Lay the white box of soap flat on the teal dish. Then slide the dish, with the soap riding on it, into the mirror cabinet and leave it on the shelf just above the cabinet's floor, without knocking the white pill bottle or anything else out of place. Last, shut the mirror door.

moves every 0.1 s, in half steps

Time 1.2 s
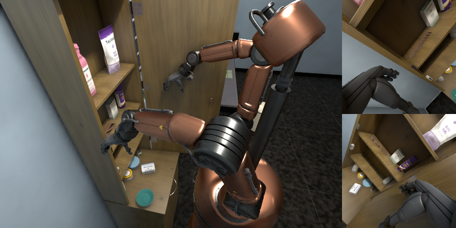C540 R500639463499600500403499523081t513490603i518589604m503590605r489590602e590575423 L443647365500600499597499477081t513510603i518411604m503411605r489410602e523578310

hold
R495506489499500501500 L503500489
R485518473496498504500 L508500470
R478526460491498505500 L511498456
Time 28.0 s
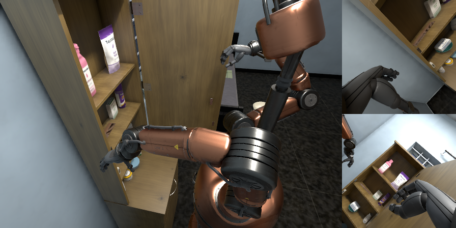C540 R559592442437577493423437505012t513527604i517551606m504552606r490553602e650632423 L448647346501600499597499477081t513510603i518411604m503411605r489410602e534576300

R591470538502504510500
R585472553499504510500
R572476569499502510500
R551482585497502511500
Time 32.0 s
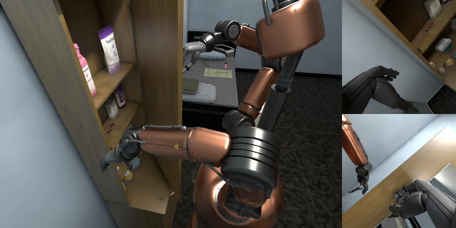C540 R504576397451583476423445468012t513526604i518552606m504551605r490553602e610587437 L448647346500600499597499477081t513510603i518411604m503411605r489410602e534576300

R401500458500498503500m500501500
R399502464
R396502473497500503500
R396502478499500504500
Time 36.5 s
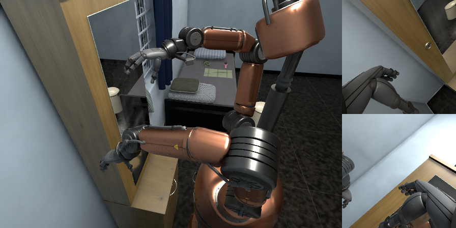C540 R472576387447581474425441469081t512491604i518588605m503588605r489589602e583576432 L448647346500600499597499477081t513510603i518411604m503411605r489410602e534576300

done
